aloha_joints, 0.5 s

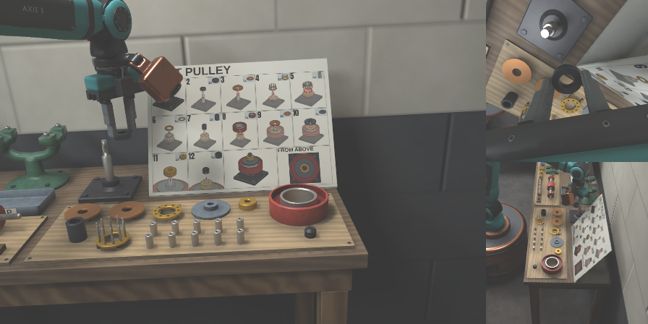R joints -16 7 91 -1 81 106, 709 181 150, 0 -1 -100, 100 0 0, 38. Camera 195 -633 418, 69 63 -36, 66 -75 -5
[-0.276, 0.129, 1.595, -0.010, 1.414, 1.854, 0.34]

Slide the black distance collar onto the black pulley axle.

[-0.368, 0.142, 1.595, -0.002, 1.403, 1.996, 0.26]
